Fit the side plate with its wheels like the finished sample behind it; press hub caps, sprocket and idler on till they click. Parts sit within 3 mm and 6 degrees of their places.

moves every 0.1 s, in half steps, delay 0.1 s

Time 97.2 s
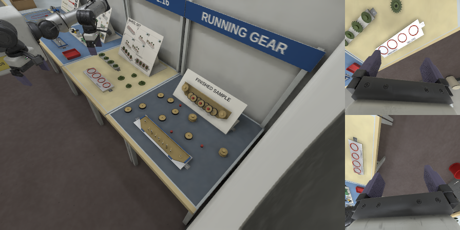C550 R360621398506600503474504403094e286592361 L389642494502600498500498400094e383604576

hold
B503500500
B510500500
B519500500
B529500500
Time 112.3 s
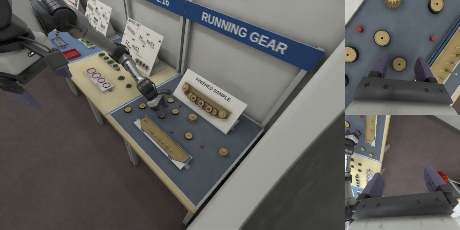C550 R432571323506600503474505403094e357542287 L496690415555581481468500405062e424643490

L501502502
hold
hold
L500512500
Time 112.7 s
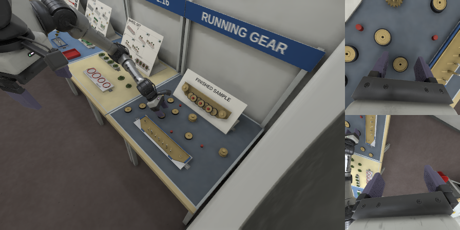C550 R432571323506600503474504403094e357542287 L496691415556581482468500405062e423643490

L500524500
L499532498
L499530498
L500522500
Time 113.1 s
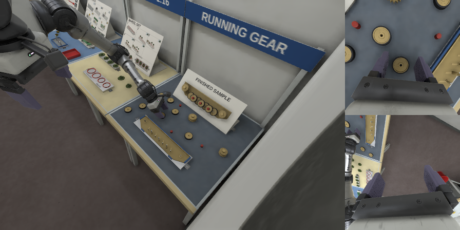C550 R432571323506600503474504403094e357542287 L496695415556581482468500405062e423644489

L501514502
hold
hold
L499500498500500500472
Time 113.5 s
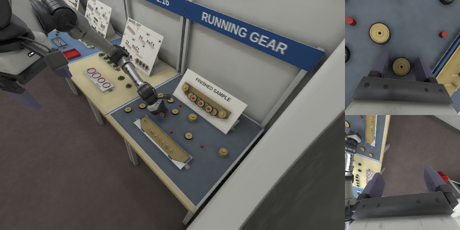C550 R432571323506600503474504403094e357542287 L496699416556581482468500405062e422645488

hold
L500500500
hold
hold
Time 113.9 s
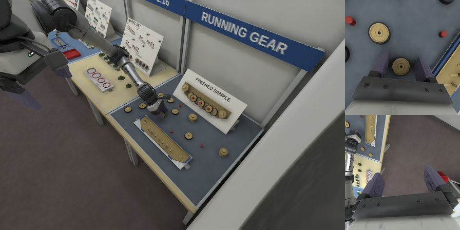C550 R432571323506600503474504403094e357542287 L496699415556581482468500405058e422645488

hold
hold
hold
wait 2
L495484494
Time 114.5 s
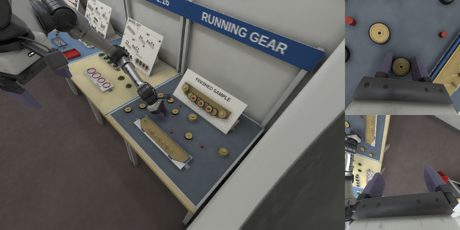C550 R432571323506600503474504403094e357542287 L496698415556581482468500405046e422645488

L489468483500504500500e503498500
L476458458500512500500e507500497
L459456430498522501500e513502487
L448458413498530501500e519504479
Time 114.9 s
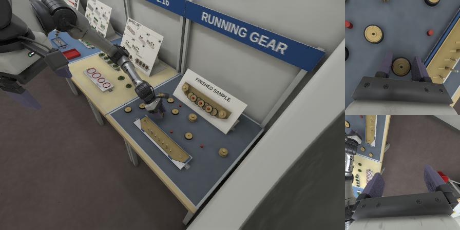C550 R432571323506600503474505403094e357542287 L492692409555581478463500407046e423645488

R500500500 L446462410500532500500e522506473
L448468413500528500500e519510467
L453474422500524500500e514512463
L466490445498516501500
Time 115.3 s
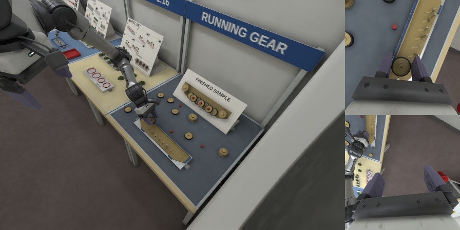C550 R432571323506600503474504403094e358542287 L481684391549581467444500417046e427646482

L481504469
L493508488
hold
hold
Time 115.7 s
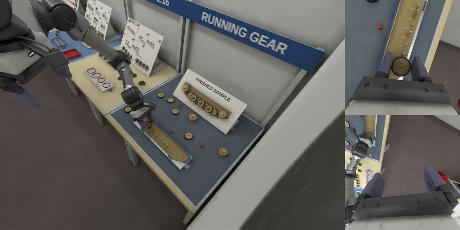C550 R432571323506600503474504403094e358542287 L477684384547581464440500420046e427648477

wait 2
L502500499
L505500496
L505504496
L502508499
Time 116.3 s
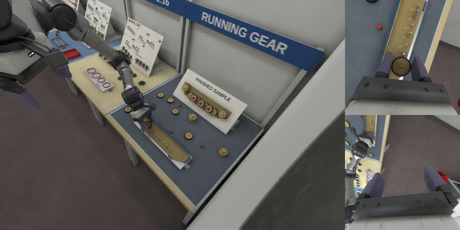C550 R432571323506600503474504403094e357542287 L478684384547581464440499420046e428648477

L500510500
L498512501
L500512500
L500510500
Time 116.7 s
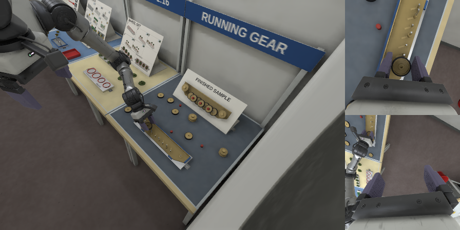C550 R432571323506600503474504403094e357542287 L478686384547581464440499420046e427649477

L500510500
L500510500
L500510500
L500510500
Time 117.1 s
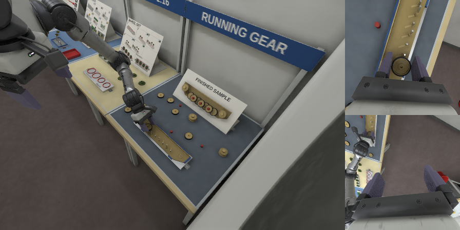C550 R432571323506600503474504403094e357542287 L478689384546581464440499420046e427649476

L500510500
L500510500
L500510500
L500510500
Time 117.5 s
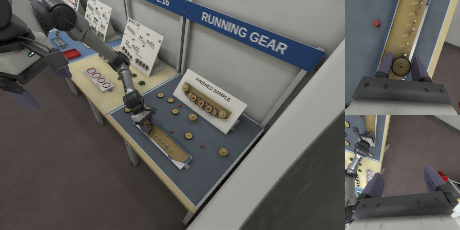C550 R432571323506600503474504403094e357542287 L478691384547581465440500420046e426650476

L500510500e492506496
L500510500
L500510500
L500510500
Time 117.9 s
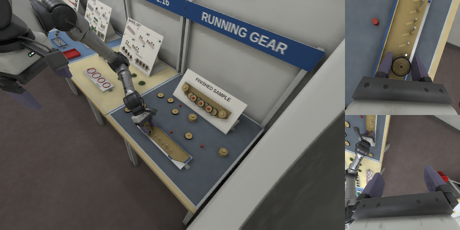C550 R432571323506600503474504403094e357542287 L478693384546581464440499420046e425650476

hold
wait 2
L500500500500500500511
hold
hold
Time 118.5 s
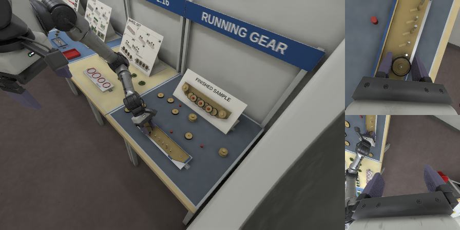C550 R432571323506600503474504403094e357542287 L478694384547581464440499420046e425651475

hold
hold
hold
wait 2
L492486509
